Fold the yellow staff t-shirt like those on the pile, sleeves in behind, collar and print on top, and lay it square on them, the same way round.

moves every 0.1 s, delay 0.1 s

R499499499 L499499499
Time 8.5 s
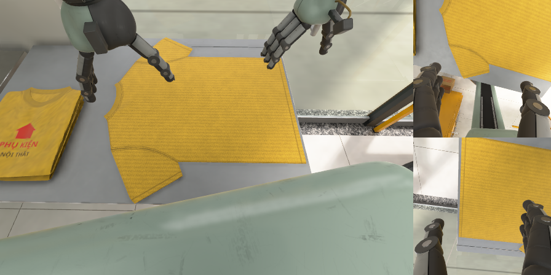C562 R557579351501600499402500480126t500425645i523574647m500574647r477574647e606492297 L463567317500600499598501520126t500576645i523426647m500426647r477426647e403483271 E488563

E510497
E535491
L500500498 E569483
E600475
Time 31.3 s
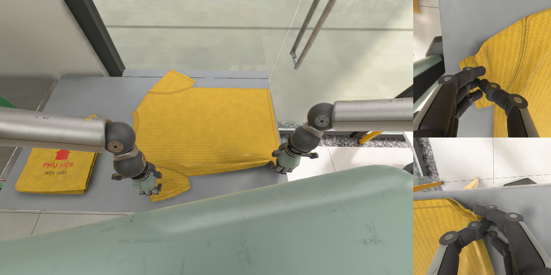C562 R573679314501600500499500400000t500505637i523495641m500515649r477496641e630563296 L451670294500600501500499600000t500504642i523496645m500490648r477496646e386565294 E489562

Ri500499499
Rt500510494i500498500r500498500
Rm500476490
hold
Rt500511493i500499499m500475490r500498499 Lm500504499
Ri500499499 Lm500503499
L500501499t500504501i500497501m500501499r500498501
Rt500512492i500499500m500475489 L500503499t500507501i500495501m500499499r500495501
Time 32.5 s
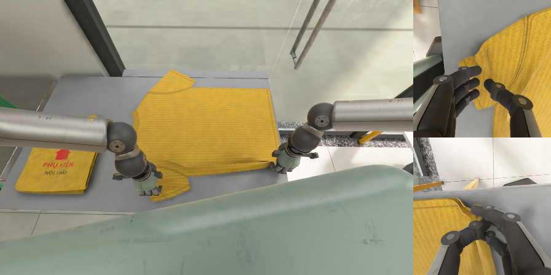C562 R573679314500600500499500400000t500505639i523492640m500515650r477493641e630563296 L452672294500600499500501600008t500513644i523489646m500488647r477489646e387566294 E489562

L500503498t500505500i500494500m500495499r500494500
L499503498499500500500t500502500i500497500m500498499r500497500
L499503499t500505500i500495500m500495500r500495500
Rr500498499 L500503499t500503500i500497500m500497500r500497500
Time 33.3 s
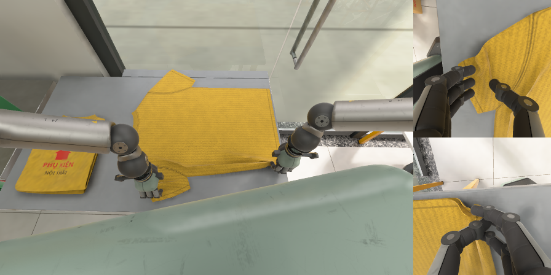C562 R573679314500600500499500400000t500505639i523492640m500515650r477493641e630563296 L452674293500600498500502600024t500521645i523480646m500480647r477480646e388568294 E489562

Rr500499500 L499503499t500505500i500495500m500495500r500495500
L499503499t500503500i500498500m500498500r500498500
L499503499499500500500t500505500i500495500m500495500r500495500
L500503498t500507500i500493500m500493500r500493500
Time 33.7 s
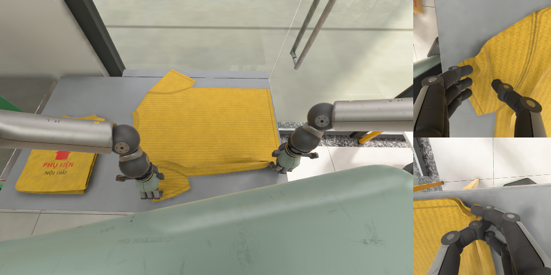C562 R573679314500600500499500400000t500505639i523492640m500515650r477493641e630563296 L452676293500600497500503600032t500526645i523476646m500476647r477476647e388569294 E489562

Rt500513492i500499500 L500503499
L500504499
L499506499m500498500
Rm500473489r500498499 L499508499
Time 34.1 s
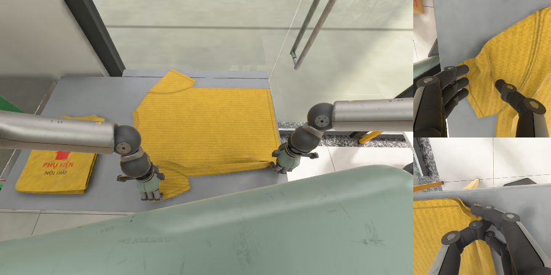C562 R573679314500600500499500400000t500506639i523492641m500516650r477493641e630563296 L452678293500600496500504600045t500532645i523469647m500469647r477469647e388570294 E489562

Rt500513491i500499500 L499509499t500501500
Rm500472488 L500509498
Rr500498499 L500509499
Rt500514491 L499508499
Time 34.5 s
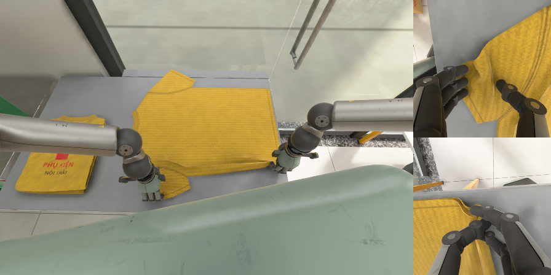C562 R573679314500600500499500400000t500506639i523491641m500516651r477492641e630563296 L452682293500600496500504600046t500533645i523469647m500469647r477469647e389572293 E489562

Ri500499500r500498499 L499505499
Rm500471488 L499504498
Rt500514490i500499499r500498499
Rt500515490i500498499r500498500
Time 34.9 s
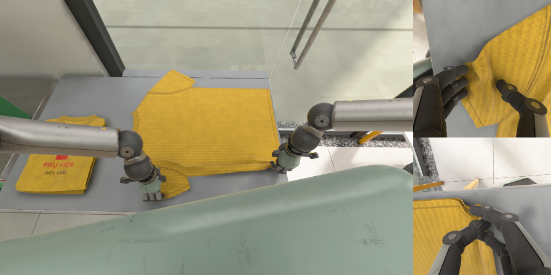C562 R573679315500600500499500400000t500506640i523490641m500516651r477490640e630563297 L452684294500600497500503600046t500532644i523469646m500469647r477469646e389574293 E489562

Rm500470487 Lt500501501
hold
Rm500469487r500499500 Lt500502501
Rt500516489
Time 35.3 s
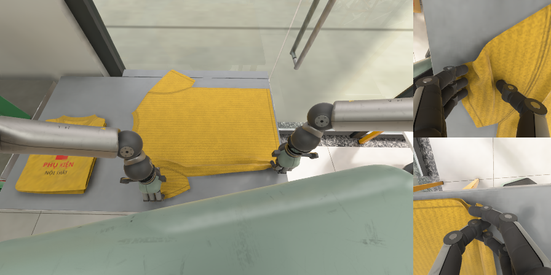C562 R573679315500600500499500400000t500506641i523488640m500517651r477488640e630563297 L452684294500600497500503600046t500532644i523469646m500469647r477469646e389574293 E489562

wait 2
Rt500516488
hold
L499503499t500500501
L499503500t500494499i500504499m500504499r500504499
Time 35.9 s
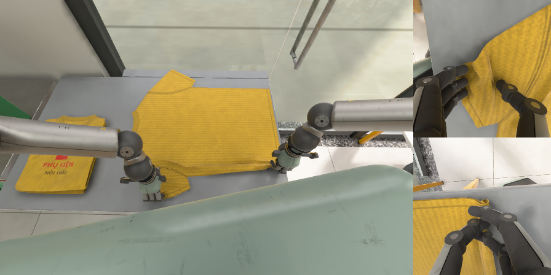C562 R573679315500600500499500400000t500505641i523488640m500517652r477488640e630563297 L452683294500600497500503600046t500532645i523469646m500469647r477469646e389574293 E489562

L499503501t500485497i500508499m500508499r500508499
L499503501t500476492i500513497m500514497r500513497
L499503500t500475491i500514497m500514497r500514497
L499502500t500482494i500512498m500512498r500512498
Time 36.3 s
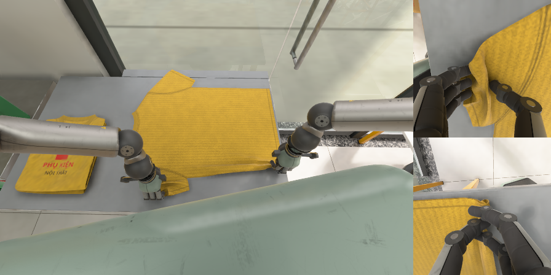C562 R573679314500600500499500400000t500506641i523488640m500518652r477488640e630563297 L452684294500600497500503600021t500517641i523478645m500478645r477478644e389574293 E489562

L499501500t500492499
L500500501t500501503i500503501m500503501r500503501
L500500501t500504503i500500501m500501501r500500501
L499500501t500508504i500496502m500497502r500497502
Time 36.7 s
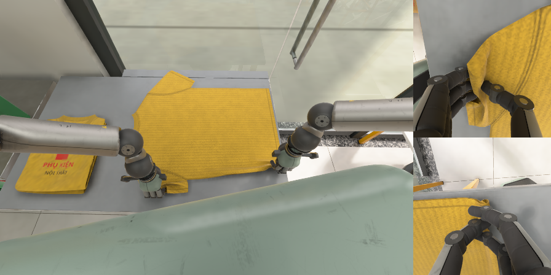C562 R573679314500600500499500400000t500505641i523488640m500517652r477488640e630563297 L452684295500600496500504600005t500508639i523487644m500486644r477486644e390574294 E489562

L499501502t500511505i500495502m500496502r500495502
L499501502t500511504i500494502m500495502r500495502
L499501501t500506503i500497502
L499502501t500500501i500500501m500500501r500500501
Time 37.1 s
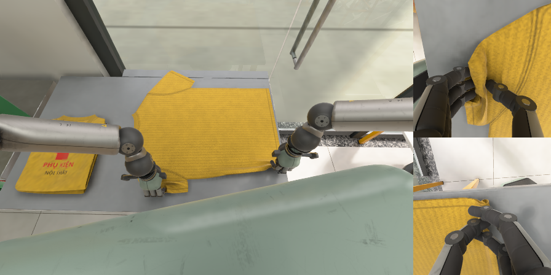C562 R573679315500600500499500400000t500505642i523488640m500517652r477488640e630563297 L452684296500600496500504600015t500515643i523483646m500483645r477483645e389573294 E489562

L499502501t500492498i500505499m500504499r500504499
L499502502t500484493i500510496m500509497r500509497
Rm500468486 L499502502t500479490i500513496m500513496r500512496
L499501501i500511497r500510497
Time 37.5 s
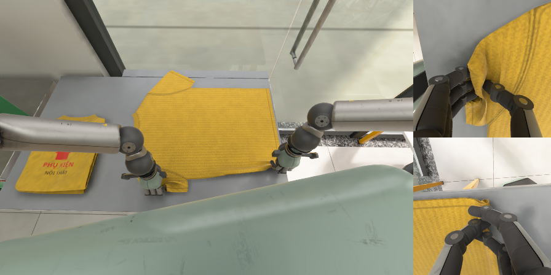C562 R573679314500600500499500400000t500506641i523488640m500518652r477488640e630563297 L452684297500600496500504600001t500505639i523491643m500487644r477490643e390573294 E489562

L499500501t500487493m500511497r500508498
L499501501t500487494i500505499
Lm500513496
Lt500489495r500503500
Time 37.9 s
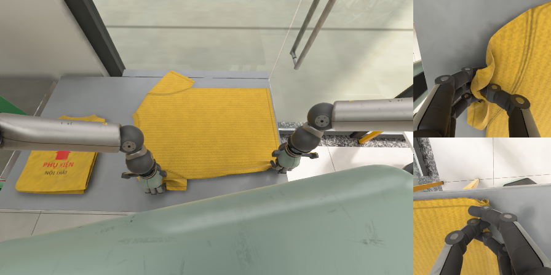C562 R573679315500600500499500400000t500505642i523488640m500517652r477488640e630563297 L452684298500600496500504600000t500503639i523497642m500485645r477495642e390573294 E489562

Lt500491496i500501500m500513497r500502500
Lt500493497i500499501m500512497r500501501
Lt500495498i500498501m500511498r500500501
Lt500498499i500498501m500510498r500499501
Lt500500501i500497502m500508499r500498501
Lt500502501i500497502m500507499r500497501
Lt500503502i500496502m500506499r500497501
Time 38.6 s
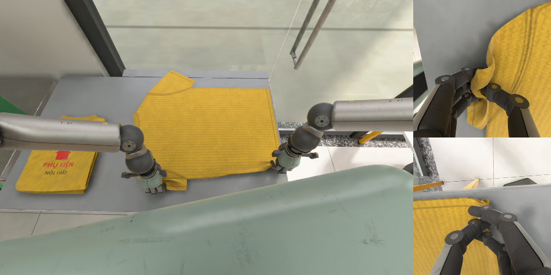C562 R573679315500600500499500400000t500506641i523488640m500518652r477488640e630563297 L452684298500600496500504600001t500504641i523495644m500485646r477494644e390573294 E489562

Lt500504502m500505499r500497501
Li500497501m500504500r500497501
L499502500t500503502m500503500
Lm500502500
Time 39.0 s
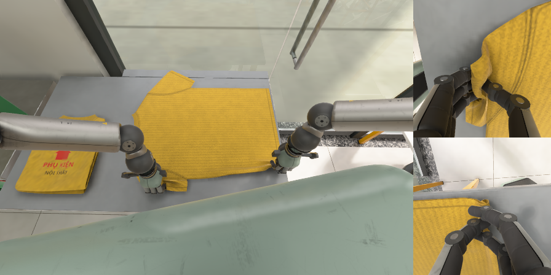C562 R573679315500600500499500400000t500505642i523488640m500517652r477488640e630563297 L452684298500600496500504600002t500507643i523492646m500487646r477491645e390573294 E489562

Lt500503501r500498501
Lt500503501i500499500
hold
hold
Li500499501
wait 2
Lm500501500
hold
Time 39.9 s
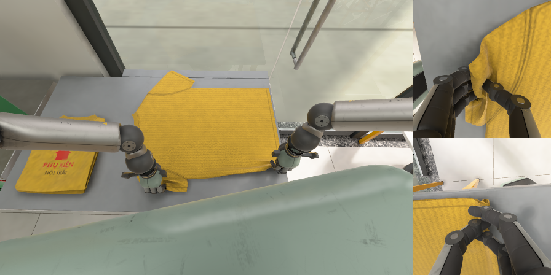C562 R573679315500600500499500400000t500506641i523488640m500518652r477488640e630563297 L452684298500600496500504600003t500508643i523490647m500487646r477490646e390573294 E489562

Lr500498501
hold
Rm500471488
Rt500514490i500502501r500502501
R500499499t500504495i500507504m500477491r500507503
Rt500493502i500514506m500485494r500514506
R500499499499500500500t500488503i500514506m500488495r500515506
Rm500487494
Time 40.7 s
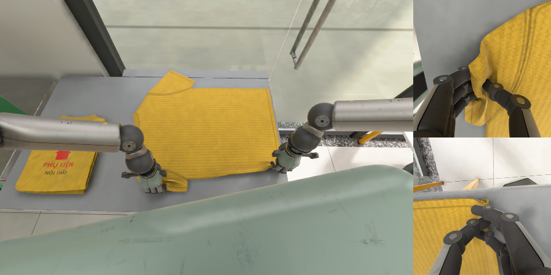C562 R573679315500600500499500400000t500503642i523495643m500515651r477494643e630563297 L452684298500600496500504600004t500508643i523490647m500487646r477490646e390573294 E489562

R499498499t500492502
Rt500498500i500503500m500495497r500503500
Rt500499499m500498499r500502500
R500499499499500500500t500499500i500503500m500500499r500502500
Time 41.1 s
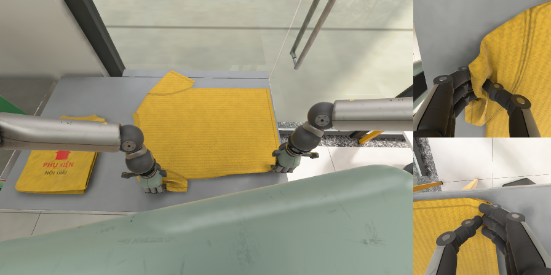C562 R573679314500600499499499400000t500492645i523504646m500507647r477505647e630563297 L452684298500600496500504600004t500508643i523490647m500487646r477490646e390573294 E489562

Rt500498500r500502500
R500499499t500497500i500504500m500502499r500504500
Rt500496500i500504500m500502500
R499498498499500500500m500503500r500504500
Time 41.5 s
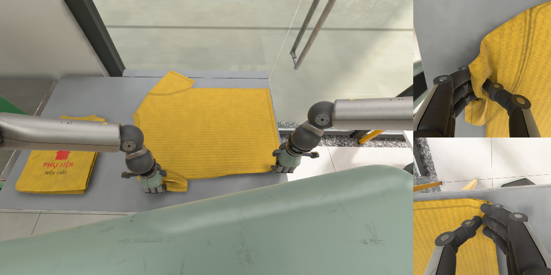C562 R573679314500600498499498400000t500491645i523507646m500508646r477507647e630563297 L452684298500600496500504600004t500508643i523490647m500487646r477490646e390573294 E489562

Rt500497500
Rt500497500i500503500m500503500r500503500
R500499499500499500500t500494500i500506500m500506500r500506500
R500500499t500491500i500509500m500509500r500509500
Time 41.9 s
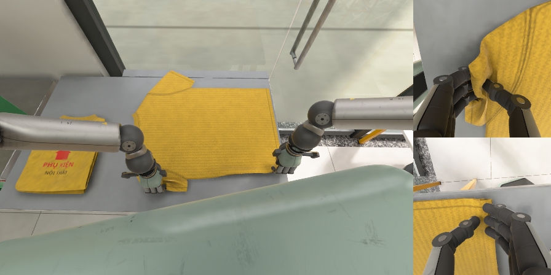C562 R573679314500600497499497400006t500487645i523510646m500511646r477511647e630563297 L452684298500600496500504600004t500508643i523490647m500487646r477490646e390573294 E489562

R500501499t500489500i500511500m500511500r500511500
R499503499t500489500i500512500m500511500r500511500
R499505499t500492500i500508500
R499507499
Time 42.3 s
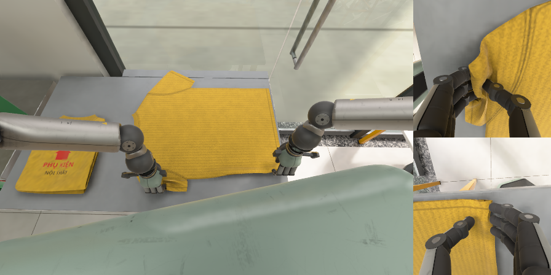C562 R573680314500600497500497400030t500475645i523524646m500523646r477523647e630564297 L452684298500600496500504600004t500508643i523490647m500487646r477490646e390573294 E489562

R499508500
R499507500
R499507499
R500505499
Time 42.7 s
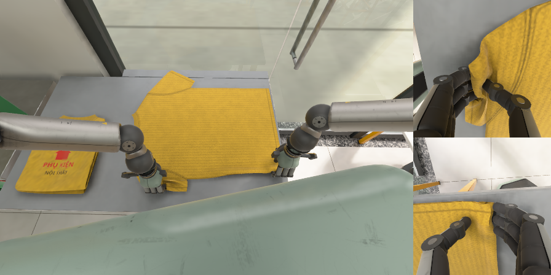C562 R573683314500600497500497400036t500472645i523526646m500526646r477526647e629565298 L452684298500600496500504600004t500508643i523490647m500487646r477490646e390573294 E489562

R500503499
R500503499
hold
hold
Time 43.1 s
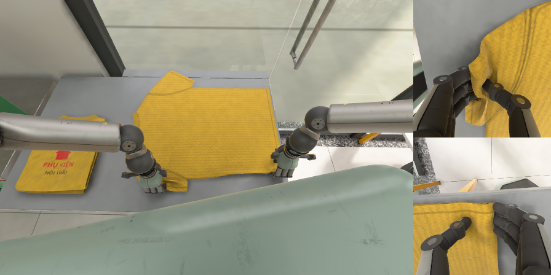C562 R573684314500600498500498400035t500473644i523526646m500526646r477526647e629565298 L452684298500600496500504600004t500509643i523490647m500487646r477490646e390573294 E489562

hold
R500502499t500501500i500499500m500499500r500499500
R500502500t500508498i500496499m500496499r500495499
Rt500517495i500491498m500491498r500490498
R500502500t500526490i500486496m500486496r500486496
R500501500t500522491i500487497m500487497r500487497
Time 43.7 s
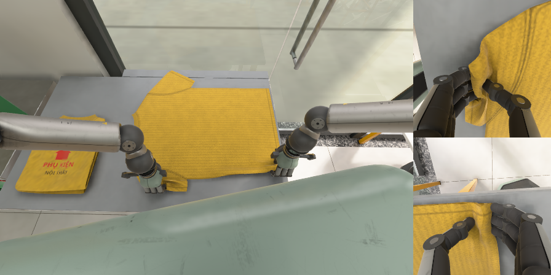C562 R574685315500600497500497400014t500486640i523518644m500518645r477518645e629566298 L452684298500600496500504600004t500509643i523490647m500487646r477490646e390573294 E489562

R499499501t500516493i500489497m500489497r500490497
Rt500507498i500494499m500493499r500493499
R499499501t500503501i500497500m500494499r500497500
R499499501t500501501i500499501m500494499
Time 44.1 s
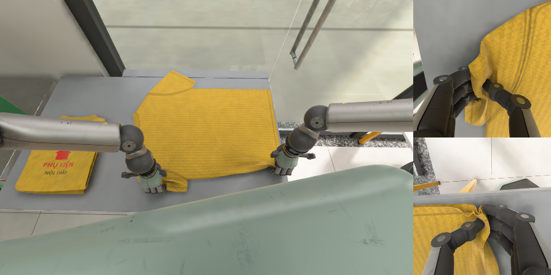C562 R573685315500600497500497400002t500495638i523510643m500515645r477510644e629566299 L452684298500600496500504600004t500509643i523490647m500487646r477490646e390573294 E489562

R499499501t500502501i500498501m500493499r500498500
R499499501
R500500502t500505499i500496499m500492498r500496499
R500500502t500508497i500495498m500490497r500494499
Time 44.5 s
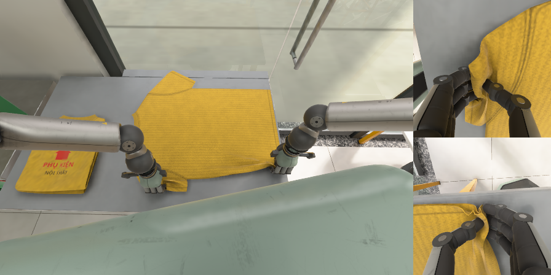C562 R573685316500600497500497400002t500494640i523509644m500514646r477510644e628566299 L452684298500600496500504600004t500509643i523490647m500487646r477490646e390573294 E489562

Rt500510496i500494498m500489496r500493498
R499500501t500513493i500492497m500486495r500492497
R499500501t500513494
Rt500511494i500494498m500486495r500494498
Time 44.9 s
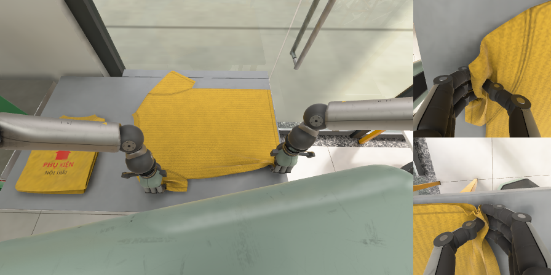C562 R573685317500600497500497400001t500496640i523507644m500515646r477507644e628566299 L452684298500600496500504600004t500509643i523490647m500487646r477490646e390573294 E489562

R500500500t500510496m500487496
Rt500508496i500496499r500496499
Rt500507497i500497499m500488496
Rt500506497r500497499
Rt500505499i500498500m500490497
Rt500503499i500499500r500498500 Lr500499501
Rt500504499 Lt500498500i500502499m500504500r500501500
Ri500497499r500497499 Lt500494498i500504498m500506499r500503499
Lt500491496i500506498m500507498r500505498
Lm500507498
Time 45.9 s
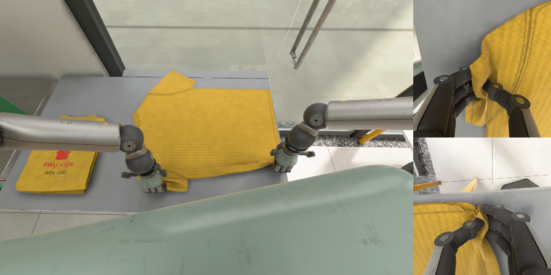C562 R573685317500600497500497400002t500495641i523507645m500515647r477508645e628566299 L452684298500600496500504600002t500507643i523492645m500488646r477491645e390573294 E489562

Rt500505498m500489497 Lt500492496i500503499
hold
R500500500 L499501500
L499499500
R500498500499500500500 L499496500
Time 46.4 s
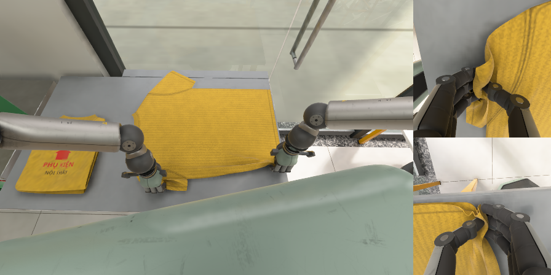C562 R573684317500600497500497400002t500495642i523507645m500514648r477507645e628566299 L452683298500600496500504600001t500506643i523495644m500488646r477494644e390573294 E489562

R500497500 L499492500
R499495500 L500488501
R499494501i500497499r500496499 L500486502
R499493501499500500500 L499484502
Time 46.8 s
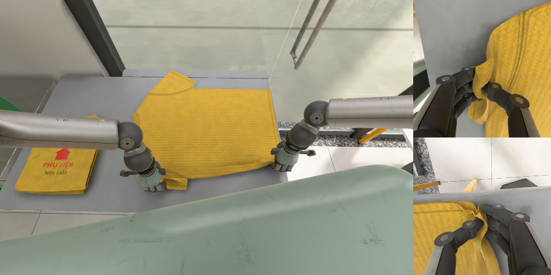C562 R573683317500600496500496400002t500494642i523507645m500514648r477507645e628565299 L452679299500600496500504600001t500506642i523495644m500487647r477494644e389570294 E489562

R500492502498500500500 L499482503m500509497e498486503
R499492503498500500500 L500481506e499485504
R500492503498501500500i500497499 L500480509e498486503
R500491504497500500500 L500478512e500484504
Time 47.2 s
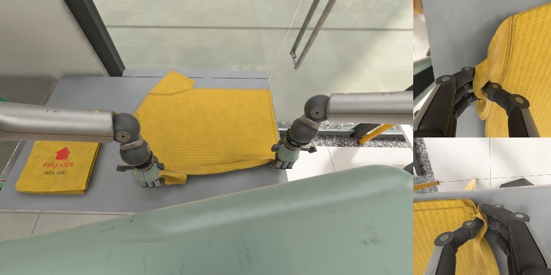C562 R573680319500600493500493400002t500494642i523507645m500514648r477507645e628564300 L452672301500600497500503600001t500506642i523495644m500487647r477494644e389566295 E489562

R500491505497500500500 L499478514
R499491506497500500500t500506497 L500480517
R499492506496500500500 L500481519
R499493507496500500500 L499483520
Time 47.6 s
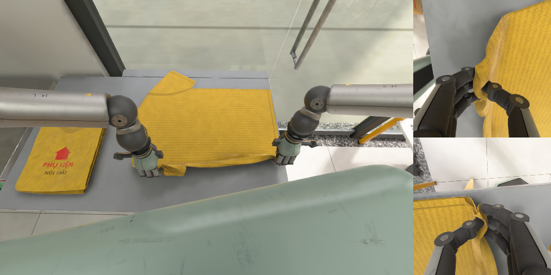C562 R574676321500599488500488401002t500494642i523507645m500514648r477507645e628563301 L452663308500600496500504600001t500506642i523495644m500487647r477494644e389559297 E489562

R499494508497500500500 L499485521
R499494507497500500500 L499488521
R499495507497500500500 L500491520
R499496506498500500500 L500492519499500499500
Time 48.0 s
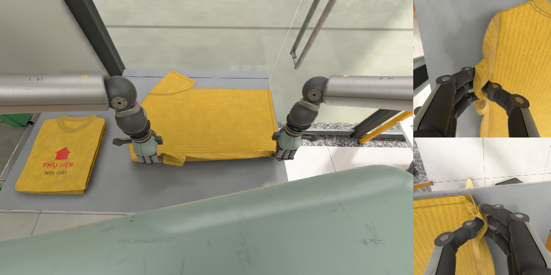C562 R574674325500598482500482402002t500494642i523507645m500514648r477506645e625562304 L452656319500600496500504600001t500506642i523495644m500487647r477494644e391554299 E489562

R499497506498500500500 L499494517
R500497505 L499495514500500500500
R500498503498500499500 L499496511
R499498501 L499497507
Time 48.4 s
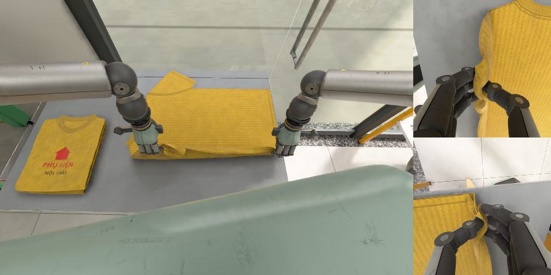C562 R574673327500598480500480402002t500494642i523507645m500514648r477506645e624562306 L452654325500600495500505600001t500506642i523495644m500487647r477494644e392552300 E489562

R499498501 L499498504500500500500
hold
hold
hold
hold
